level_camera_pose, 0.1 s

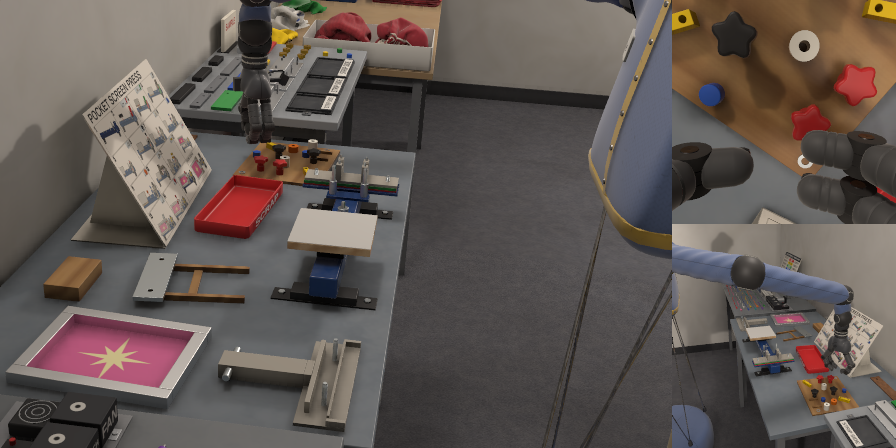R -160 720 2012, 0 100 0, 37 0 -93, 28, tips 0 -31 159, 15 20 160, -15 20 160. Base. Camera 801, 2 42 91, 100 -5 0
R460680753500600500537500407028t500500500i500500500m500500500 B500500500

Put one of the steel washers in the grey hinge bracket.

R454686746500600500515500401018t500507500i500497499m500497499
